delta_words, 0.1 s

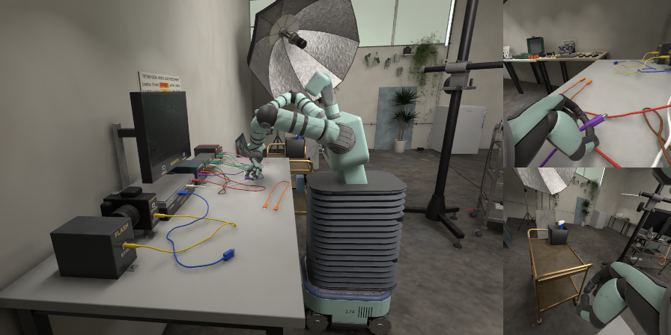R 91 283 1765, -25 87 43, 87 0 49, 0, tips 14 32 90, 15 48 92, 5 36 62. L -23 391 1169, -52 77 -38, -60 -1 80, 0, tips 16 -32 90, 15 -49 91, 5 -38 53. Base. Camera 423, -1 27 96, 100 2 0

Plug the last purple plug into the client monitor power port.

R right 0 tipaway 0 open 1t501500501i500500500m500500500 L left 8 up 11 near 35 tipaway 1 ccw 7 tipright 2 open 1t500491495i502511495m500499499
